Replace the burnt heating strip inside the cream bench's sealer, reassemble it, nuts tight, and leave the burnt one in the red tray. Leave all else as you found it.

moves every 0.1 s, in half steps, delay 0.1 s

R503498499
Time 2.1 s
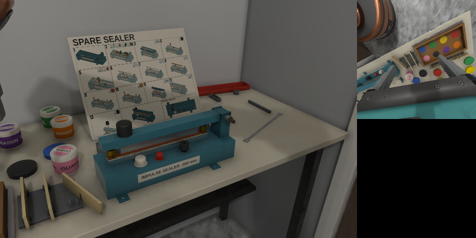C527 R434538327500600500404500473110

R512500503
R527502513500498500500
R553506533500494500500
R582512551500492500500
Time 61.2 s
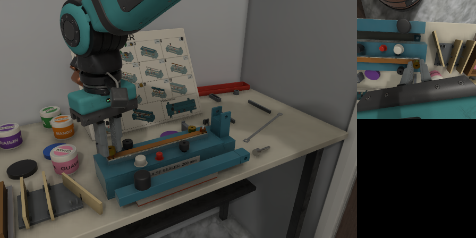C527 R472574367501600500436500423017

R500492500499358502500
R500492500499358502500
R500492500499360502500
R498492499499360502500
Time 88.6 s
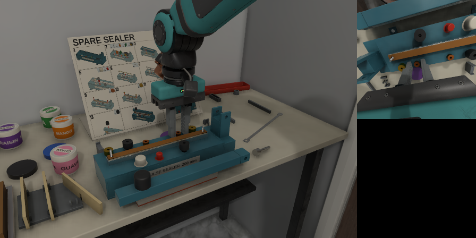C527 R505580395500600500413500451023

hold
hold
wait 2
R501486498
R501474498
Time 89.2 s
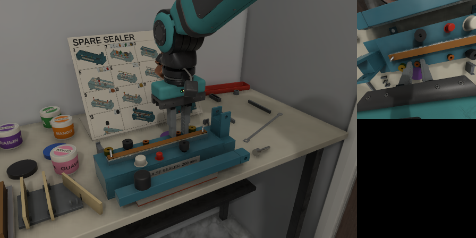C527 R505580395500600500413500451021

R501456498
R502446496500496500500
R505452494502470501500
R509468486500438500500
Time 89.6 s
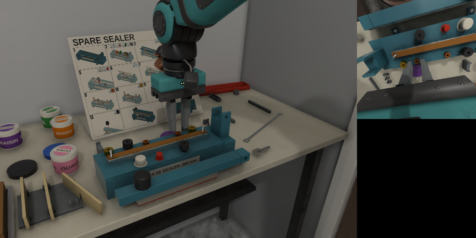C527 R505574395500600500413500451021

R512486484500406500500
R511496483500390500500
R512502484500382500500
R513504482500380500500
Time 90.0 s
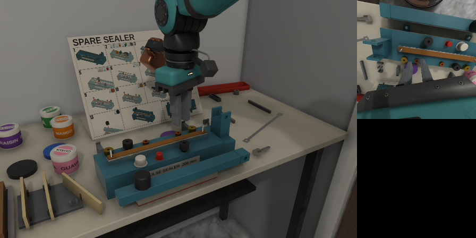C527 R507571393500600500443500418021

R512506484500380500500
R511506483500382500500
R510510485500394500500
R511516483498414499500
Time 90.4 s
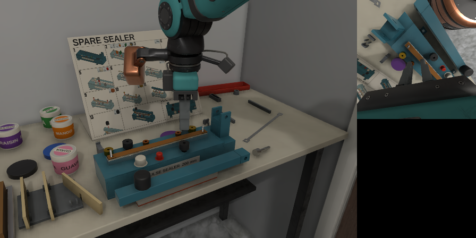C527 R509572391500600501511501401021

R508520488498446499500
R505522494
R504518497
R503512499
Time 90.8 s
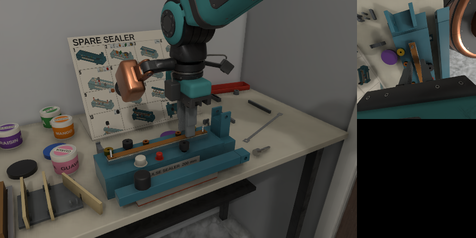C527 R510575389500600500549500413021

hold
hold
hold
R501498498499500502494
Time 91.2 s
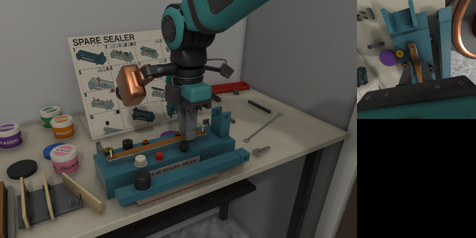C527 R510577389500600500549500413021

hold
R501498498500500500495
hold
R501498498502500501495
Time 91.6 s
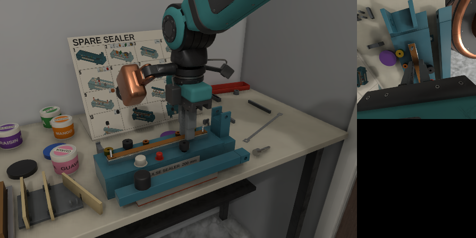C527 R510577389500600500549500413014

hold
hold
R501498498500500500500
hold
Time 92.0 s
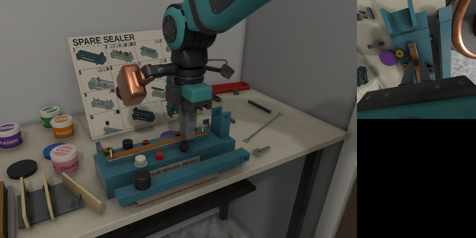C527 R510577389499600500549501413014

hold
R502488501
R502476501
R503466499
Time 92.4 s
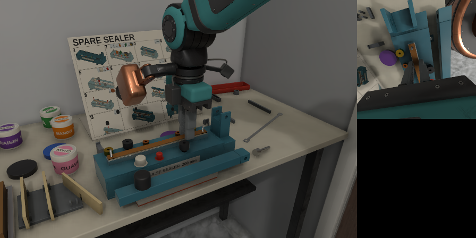C527 R510576389500600500549500413014

R501466498
hold
R503486499
hold
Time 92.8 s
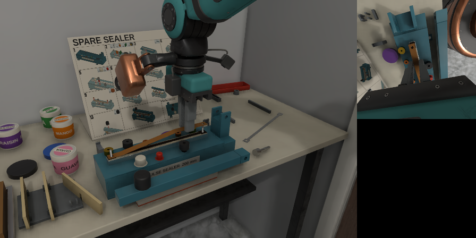C527 R510572388499600500549500413014

hold
hold
R509498486501510498500
R513498473501520498500
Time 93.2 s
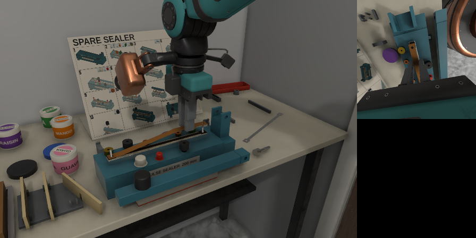C527 R510572388499600500548500413014

R518500458500530500500
R518504453500532500500
R515514465500524500500
R510522480
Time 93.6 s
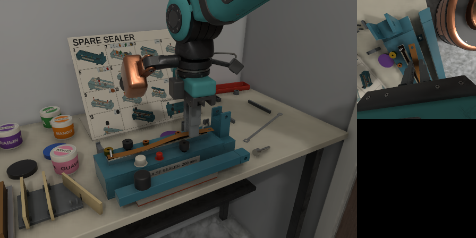C527 R512572382500600500533500406014

R505520494
hold
R501500498
R501498498500500500510
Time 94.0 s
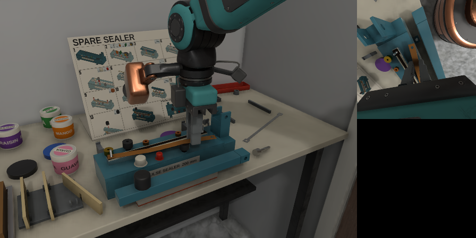C527 R513575381500600500530500405014

R501498498500500500507
hold
hold
hold
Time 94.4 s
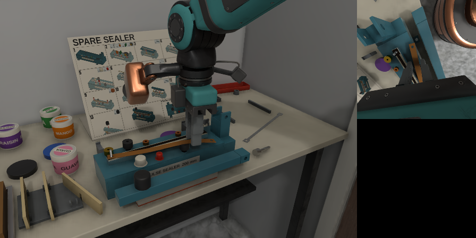C527 R513575381500600500530500405021

hold
R501492498
R496486498
R478478491
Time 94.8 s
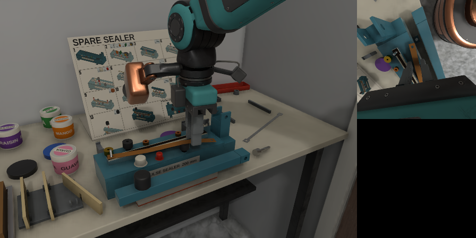C527 R513575381500600500530500405021

R454474484
R425480475
R410488470
R417496473
